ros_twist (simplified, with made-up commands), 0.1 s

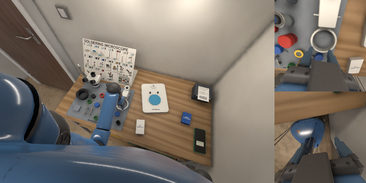R 136 -222 59, 5 0 -100, 0 -100 0, 94. L 405 251 54, 0 -1 -100, -7 -100 1, 51. Base. Camera 95 20 854, 49 15 -86, 30 -95 0

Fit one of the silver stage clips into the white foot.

right_twist: {linear: {x: 0.000, y: 0.000, z: 0.000}, angular: {x: 0.00, y: 0.00, z: 0.00}}
right_gripper: {position: 0.094}
left_twist: {linear: {x: -0.081, y: 0.209, z: 0.014}, angular: {x: -0.04, y: -0.01, z: 0.11}}
left_gripper: {position: 0.044}
cmd_vel: {linear: {x: 0.000, y: 0.000}, angular: {z: 0.00}}
